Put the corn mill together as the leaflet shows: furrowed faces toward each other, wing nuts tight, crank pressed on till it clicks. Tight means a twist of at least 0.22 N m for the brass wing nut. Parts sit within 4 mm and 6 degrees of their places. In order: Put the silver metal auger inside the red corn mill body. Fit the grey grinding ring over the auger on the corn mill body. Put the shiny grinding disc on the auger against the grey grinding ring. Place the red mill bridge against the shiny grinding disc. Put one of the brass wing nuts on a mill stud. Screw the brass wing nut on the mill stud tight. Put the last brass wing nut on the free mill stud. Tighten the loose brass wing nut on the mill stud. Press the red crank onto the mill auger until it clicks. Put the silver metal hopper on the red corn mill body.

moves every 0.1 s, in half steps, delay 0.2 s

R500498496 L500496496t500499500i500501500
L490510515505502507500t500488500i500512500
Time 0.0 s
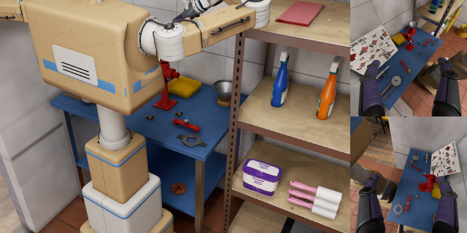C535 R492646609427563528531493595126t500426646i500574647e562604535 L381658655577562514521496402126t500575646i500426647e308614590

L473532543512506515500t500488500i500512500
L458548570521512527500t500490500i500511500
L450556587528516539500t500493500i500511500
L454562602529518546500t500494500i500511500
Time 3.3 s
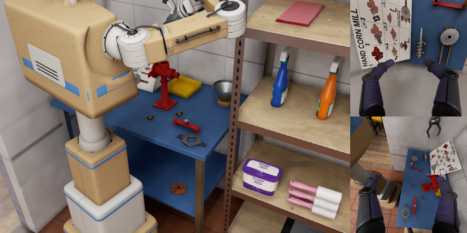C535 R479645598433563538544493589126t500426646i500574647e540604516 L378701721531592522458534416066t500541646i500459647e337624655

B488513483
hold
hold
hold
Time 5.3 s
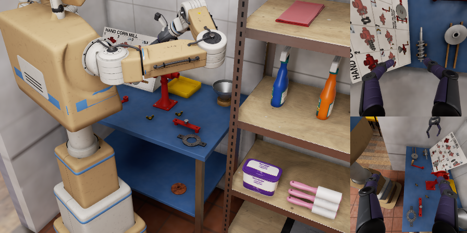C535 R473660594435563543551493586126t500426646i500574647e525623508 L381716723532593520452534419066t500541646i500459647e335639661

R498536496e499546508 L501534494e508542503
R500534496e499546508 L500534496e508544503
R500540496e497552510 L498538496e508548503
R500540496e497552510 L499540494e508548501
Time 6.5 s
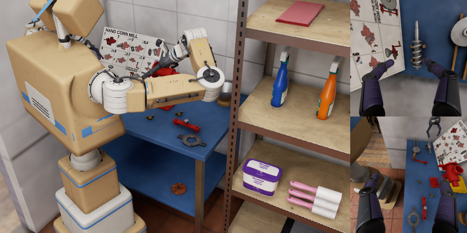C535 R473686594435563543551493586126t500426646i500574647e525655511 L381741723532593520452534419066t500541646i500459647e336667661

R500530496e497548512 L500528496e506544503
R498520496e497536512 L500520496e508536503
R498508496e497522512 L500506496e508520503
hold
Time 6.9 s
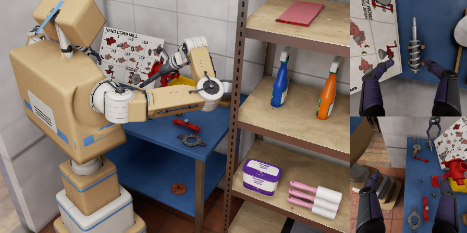C535 R473694594435563543551493586126t500426646i500574647e524666512 L381749723532593520452534419066t500541646i500459647e336677661

hold
hold
hold
L498528496
L498558498
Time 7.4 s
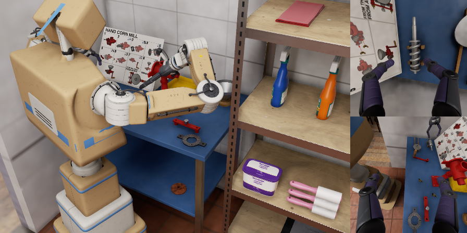C535 R473694593435563543551493586126t500426646i500574647e524669513 L381749723532593520452534419066t500541646i500459647e336679661

L498568500
L500562500
L502550498502498500500
L504536498
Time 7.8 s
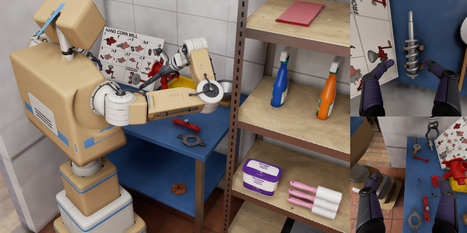C535 R473694593435563543551493586126t500426646i500574647e524669513 L381760724532593520452534419066t500541646i500459647e338683661

L502516498
hold
hold
Lt500494500i500506500
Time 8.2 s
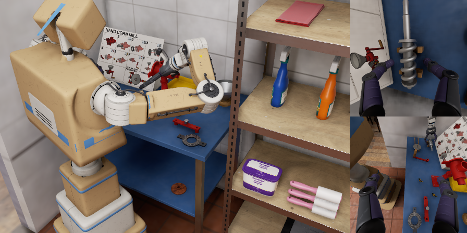C535 R473694593435563543551493586126t500426646i500574647e524669513 L381769724532592520453534419066t500541646i500459647e342687661

Lt500488500i500512500
Lt500488500i500512500
Lt500488500i500512500
Lt500487500i500512500
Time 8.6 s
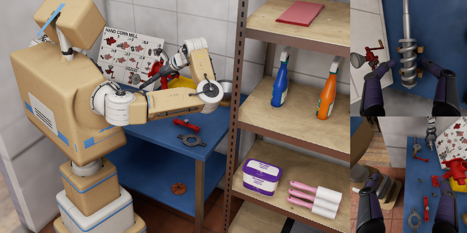C535 R473694593435563543551493586126t500426646i500574647e524669513 L381769724532592520453534419050t500533646i500467647e342687661

Lt500489500i500512500
Lt500495498i500507498
Lt500486494i500523491
Lt500476488i500536482
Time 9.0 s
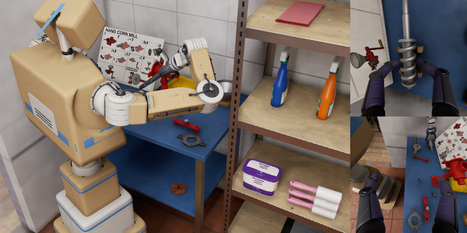C535 R473694593435563543551493586126t500426646i500574647e524669513 L381769724532593520453534419034t500524648i500474648e342687661

Lt500473487i500538480
Lt500472487i500539480
Lt500472488
hold
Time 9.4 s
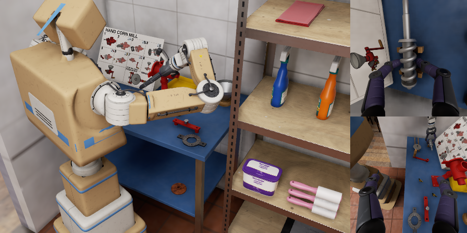C535 R473694594435563543551493586126t500426646i500574647e524669513 L381769724532593520453534419031t500523646i500475646e342687661

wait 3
L499494494
hold
L499492494
hold
hold
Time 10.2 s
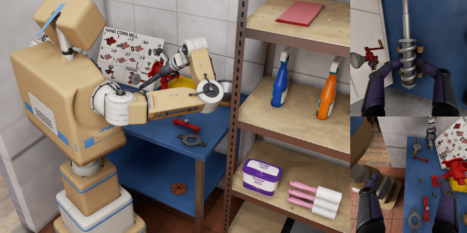C535 R473694594435563543551493586126t500426646i500574647e524669513 L381769724532593520453534419031t500523646i500475646e342687661

L498462496
L498430496
L499422494500500500500
L501430494
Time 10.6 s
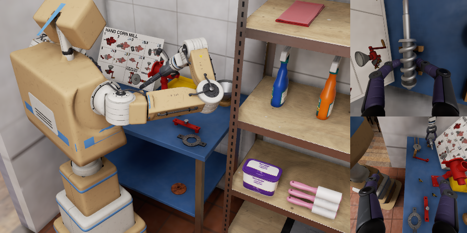C535 R473694594435563543551493586126t500426646i500574647e524669513 L381764724532592521453534419031t500523646i500475646e340686661

L501454494
L500478496
hold
hold
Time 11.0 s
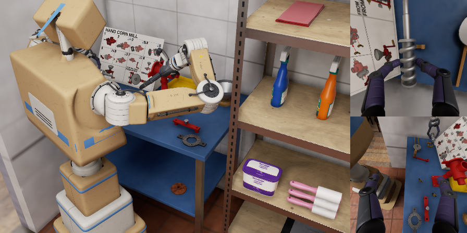C535 R473694593435563543551493586126t500426646i500574647e524669513 L381753724532593520452534419031t500523646i500475646e337681661

hold
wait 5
B499497499
B497488496
B493476493
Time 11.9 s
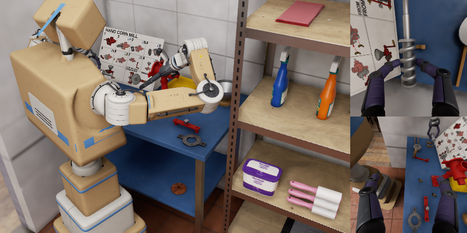C535 R473694594435563543551493586126t500426646i500574647e524669513 L381753724532593520452534419031t500523646i500475646e337681661

L503490488 B490465490
L501490488 B487455486
B484446484
R498498498 B483442482
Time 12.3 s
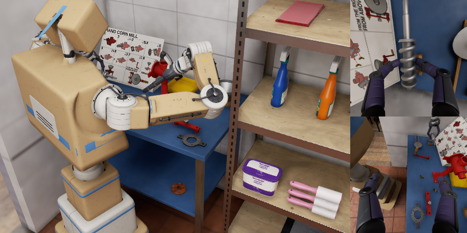C535 R478694583436563544552493585126t500426646i500574647e528669501 L389753716532593519451534420031t500523646i500475646e344681654

B483439481
B483440482
B484446484
B486451485
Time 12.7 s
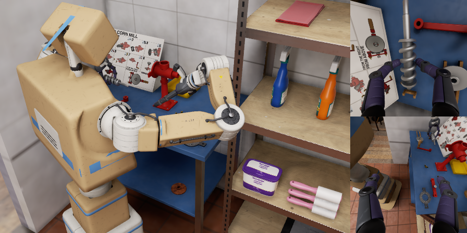C535 R492694556439563548557493582126t500426646i500574647e538669472 L410753693533593518447534423031t500523646i500475646e362681634

B489461488
B492474492
B496486496
hold
